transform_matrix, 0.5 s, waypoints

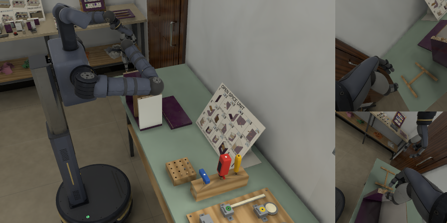R 358 140 1131, 0 0 -100, 25 97 0, 8, tips 15 30 124, 15 62 125, 6 44 75, -10 41 66, -21 39 60. L 439 360 1161, 0 0 -100, -97 26 0, 36, tips 15 -21 124, 23 -72 125, 6 -72 125, -10 -40 66, -22 -39 60. Base. Camera -46 -1446 2086, 31 72 -63, 92 -39 1
right matrix: -0.968 0.250 0.004 0.358 0.250 0.968 -0.002 0.140 -0.004 -0.001 -1.000 1.131; gripper: 0.008; thumb: 0.015 0.030 0.124; index: 0.015 0.062 0.125; middle: 0.006 0.044 0.075; ring: -0.010 0.041 0.066; little: -0.021 0.039 0.060
left matrix: -0.257 -0.966 -0.003 0.439 -0.966 0.257 -0.002 0.360 0.003 0.002 -1.000 1.161; gripper: 0.036; thumb: 0.015 -0.021 0.124; index: 0.023 -0.072 0.125; middle: 0.006 -0.072 0.125; ring: -0.010 -0.040 0.066; little: -0.022 -0.039 0.060
base: 0.000 0.000 0.000

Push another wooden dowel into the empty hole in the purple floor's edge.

right matrix: -0.968 0.251 0.002 0.353 0.251 0.968 -0.003 0.124 -0.003 -0.003 -1.000 1.134; gripper: 0.009; index: 0.015 0.064 0.125; middle: 0.006 0.044 0.074
left matrix: -0.257 -0.966 -0.003 0.439 -0.966 0.257 -0.002 0.360 0.002 0.002 -1.000 1.161; index: 0.023 -0.071 0.125; ring: -0.010 -0.041 0.065; little: -0.021 -0.039 0.060
